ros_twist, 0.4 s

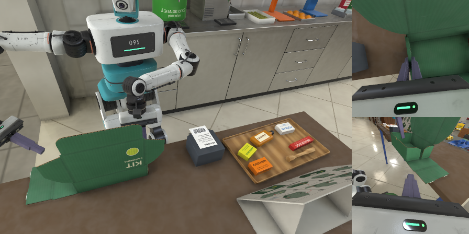R 358 -473 830, 59 68 -44, 76 -65 0, 0. L 543 -121 856, 31 -5 -95, -14 -99 0, 9. Base. Camera 1042 -279 1502, -64 38 -67, 46 89 6

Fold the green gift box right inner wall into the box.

right_twist: {linear: {x: 0.012, y: -0.006, z: -0.119}, angular: {x: 0.25, y: -0.22, z: -0.36}}
right_gripper: {position: 0.000}
left_twist: {linear: {x: -0.026, y: 0.002, z: 0.000}, angular: {x: 0.00, y: 0.00, z: 0.00}}
left_gripper: {position: 0.000}
cmd_vel: {linear: {x: 0.000, y: 0.000}, angular: {z: 0.000}}
